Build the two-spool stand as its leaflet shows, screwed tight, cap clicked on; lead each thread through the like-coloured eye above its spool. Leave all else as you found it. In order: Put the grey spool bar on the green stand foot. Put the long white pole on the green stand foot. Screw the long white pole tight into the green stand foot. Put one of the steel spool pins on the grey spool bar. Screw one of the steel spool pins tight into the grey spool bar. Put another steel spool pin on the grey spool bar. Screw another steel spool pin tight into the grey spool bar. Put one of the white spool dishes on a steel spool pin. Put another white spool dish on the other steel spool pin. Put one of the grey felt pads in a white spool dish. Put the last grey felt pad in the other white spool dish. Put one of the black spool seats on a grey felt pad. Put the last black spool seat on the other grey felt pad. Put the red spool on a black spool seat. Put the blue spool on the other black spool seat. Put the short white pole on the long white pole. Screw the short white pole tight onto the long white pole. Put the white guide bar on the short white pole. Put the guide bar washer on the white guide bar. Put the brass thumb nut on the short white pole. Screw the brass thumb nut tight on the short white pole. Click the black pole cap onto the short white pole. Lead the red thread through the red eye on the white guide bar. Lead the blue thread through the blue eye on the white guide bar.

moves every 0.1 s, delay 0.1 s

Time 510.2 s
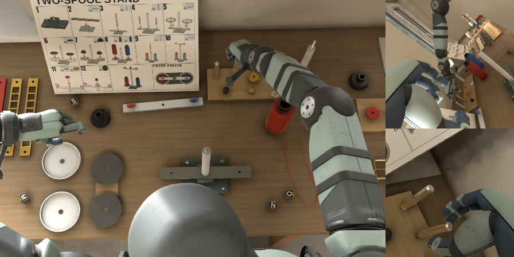C570 R527776396501600499463501593033t513517605i520562605m505562606r492534556e556683322 L434715325541591511412542479028t513489590i513433591m505464562r492466555e399630278

R501507498
R501502498500501501500
hold
Rt500503500i500498500m500498500
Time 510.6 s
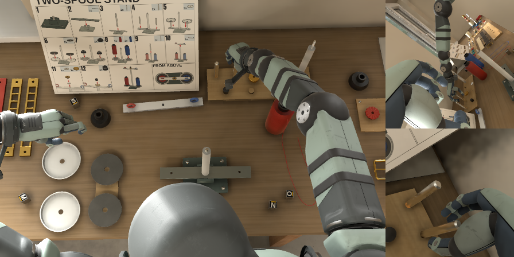C570 R526778396500600499464501593033t513517605i520562605m505562606r492534556e556685322 L434715325541591511412542479028t513489590i513433591m505464562r492466555e399630278

Rt500506500i500495500m500494500
Ri500495500
Rt500505500i500495500m500494500
Rt500505500i500494500m500494500
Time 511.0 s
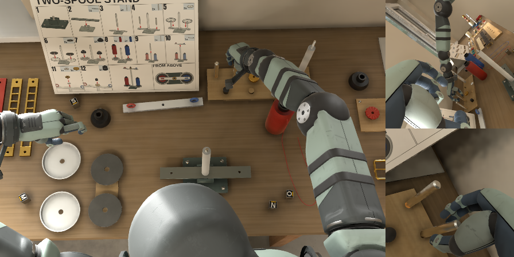C570 R526778396500600499464501593023t513522605i520557605m505557606r492534556e556685322 L434715325541591511412542479028t513489590i513433591m505464562r492466555e399630278

Rt500504500i500495500m500494500
Rt500505500i500494500m500494500
Rt500505500i500494500m500494500
Rt500505500i500494500m500494500
